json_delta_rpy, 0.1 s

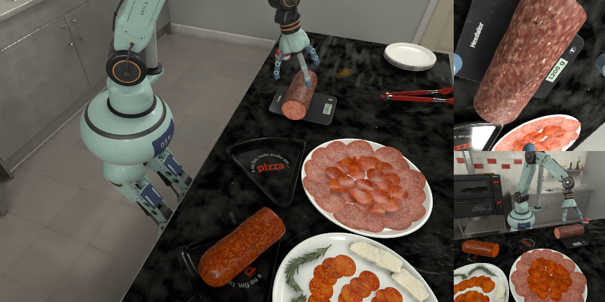R 470 244 142, 33 0 -94, 94 1 33, 142, tips 0 -82 147, 71 41 147, -71 41 147. Camera 592 -713 733, -26 64 -72, 93 37 -1

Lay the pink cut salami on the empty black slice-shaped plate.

{"arm": {"position": {"x": 3.7, "y": 2.5, "z": -12.1}, "rotation": {"roll": 0.7, "pitch": -0.2, "yaw": -0.2}, "thumb": {"thumb_x": 0.0, "thumb_y": 4.9, "thumb_z": 0.0}, "index": {"index_x": -4.0, "index_y": -1.9, "index_z": 0.0}, "middle": {"middle_x": 4.0, "middle_y": -1.9, "middle_z": 0.0}}}
